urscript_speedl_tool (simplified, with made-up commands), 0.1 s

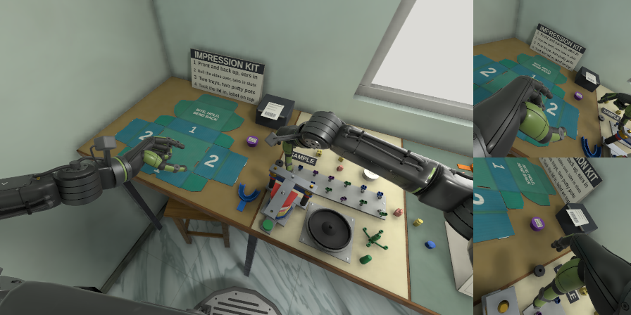R 145 500 425, 0 100 0, -20 0 98, 96, tips 15 -10 123, 23 103 125, 6 104 125, -10 40 66, -21 39 60. L -146 421 351, 83 52 19, 23 -1 -97, 41, tips 15 -9 125, 15 -85 125, 6 -44 75, -10 -40 66, -22 -39 60. Base. Camera 558, 0 77 64, 100 0 0

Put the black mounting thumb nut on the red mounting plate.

right: speedl(in_tool([0.000, 0.000, 0.000, 0.00, 0.00, 0.00]), a=5)
right: rq_move(58)
right: set_thumb([0.000, 0.000, 0.000])
right: set_index([0.000, -0.039, -0.001])
right: set_middle([0.001, -0.010, 0.001])
right: set_ring([0.000, 0.000, 0.000])
right: set_little([0.000, 0.000, 0.000])
left: speedl(in_tool([0.000, 0.000, 0.000, 0.00, 0.00, 0.00]), a=5)
left: rq_move(147)
left: set_thumb([0.000, 0.000, 0.000])
left: set_index([0.000, 0.000, 0.000])
left: set_middle([0.000, 0.000, 0.000])
left: set_ring([0.000, 0.000, 0.000])
left: set_little([0.000, 0.000, 0.000])
set_base([0.000, 0.000, 0.00])
